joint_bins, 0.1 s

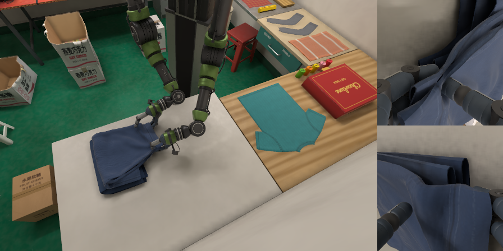R joints -65 12 46 -84 -93 -52, 429 29 45, 65 -31 -69, -56 41 -72, 59, tips 0 -38 146, 12 38 147, -12 38 147. L joints 16 -6 70 100 -61 68, 504 154 52, 48 -53 -70, 57 -42 71, 0, tips 0 7 141, 12 -9 144, -12 -9 144. Torso joints 758. Base. Camera 733 429 865, -46 -20 -87, -48 87 5

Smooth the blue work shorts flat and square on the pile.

128 127 130 128 128 127 112 128 131 128 128 128 128 128 127 128 128 128 128 128 128 128 0 128 128 128 128 128 128 128 128 128 128 128 128 128
